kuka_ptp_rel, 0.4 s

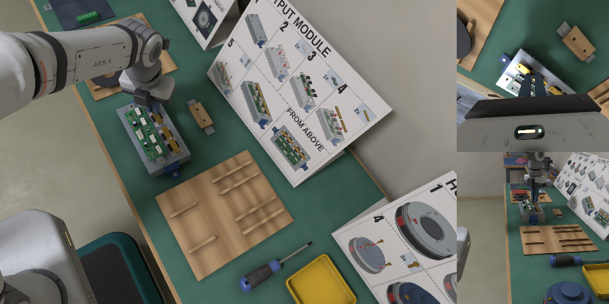R joints -32 23 102 0 55 168, 499 270 916, 0 0 -100, 69 -72 0, 8. Torso joints 395. Camera 389 -139 1581, 29 29 -91, 85 -51 11

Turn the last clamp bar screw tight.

PTP_REL {A1 0.03, A2 0.04, A3 -0.06, A4 0.09, A5 0.12, A6 0.08}
GRIP(22.6)
